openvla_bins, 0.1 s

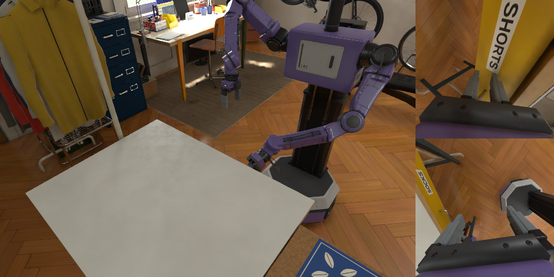R 119 -188 1311, 5 80 60, 67 -47 58, 94. L 157 179 1171, -69 71 -8, -37 -45 -81, 26. Base. Camera 1567, -5 -80 -60

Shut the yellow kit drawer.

128 128 128 128 128 128 255 130 126 130 128 128 128 74 128 128 128
